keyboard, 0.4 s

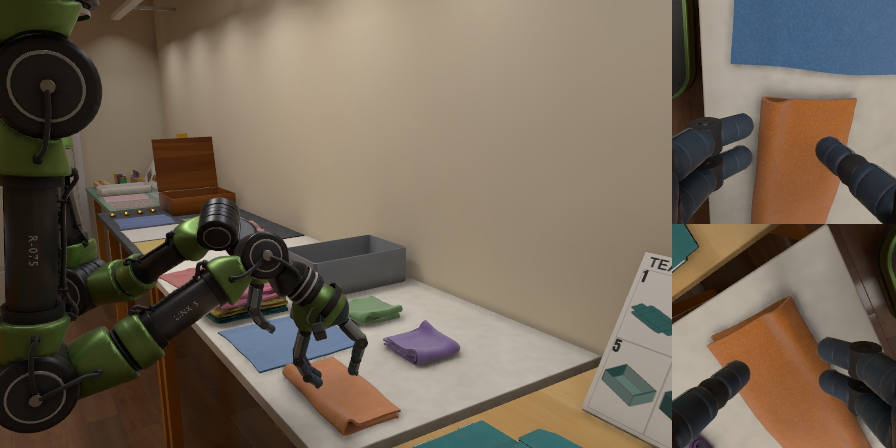R -14 431 854, 17 98 9, -98 18 -8, 43, tips 0 -31 146, 12 30 147, -12 30 147. L -121 413 1050, 17 98 9, 85 -19 49, 40, tips 0 29 145, 12 -28 147, -12 -28 147. Base. Camera 538, -1 21 98, 100 3 0

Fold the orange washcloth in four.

R> d18 r19 w29 e13 j4 z4 index 0 1 0 middle 0 2 0 L> d15 r42 w35 k2 q2 j3
